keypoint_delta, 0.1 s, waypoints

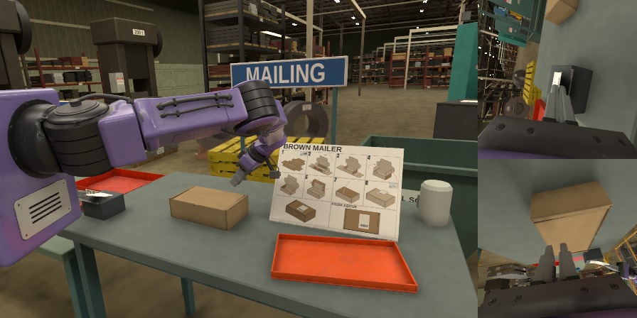R -25 342 965, -56 76 33, -50 0 -87, 13. L -562 372 977, 68 40 62, -19 91 -37, 0. Base. Camera 476, -1 27 96, 100 4 0

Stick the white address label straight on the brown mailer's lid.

R500498499499500500499500500 L556445491502496502500504499 B500500500
